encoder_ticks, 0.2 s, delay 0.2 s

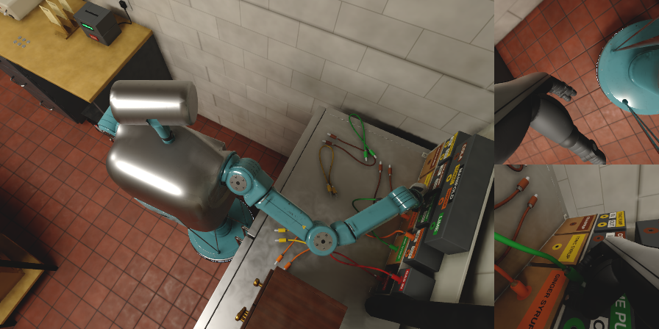R joints -41 65 61 75 58 -52 -37, 257 -826 1208, -9 -56 -82, 99 -17 0, 4, tips 17 33 107, 19 59 108, 6 45 62. L joints 5 6 -33 26 17 -39 25, 93 230 658, -75 -4 -66, -65 -16 75, 96, tips 15 12 123, 21 -106 124, 4 -106 125. Torso joints 525. Base. Camera -243 -420 2282, 33 20 -92, 42 -91 -5
1584,2785,2745,2903,2712,1456,1626,4,17,33,107,19,59,108,6,45,62,2106,2120,1673,2340,2245,1600,2338,96,15,12,123,21,-106,124,4,-106,125,525,0,0,2048

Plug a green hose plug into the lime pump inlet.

1585,2792,2751,2899,2713,1447,1625,0,18,37,105,19,54,106,6,45,62,2106,2120,1673,2340,2245,1600,2338,96,15,12,123,21,-106,124,4,-106,125,525,0,0,2048
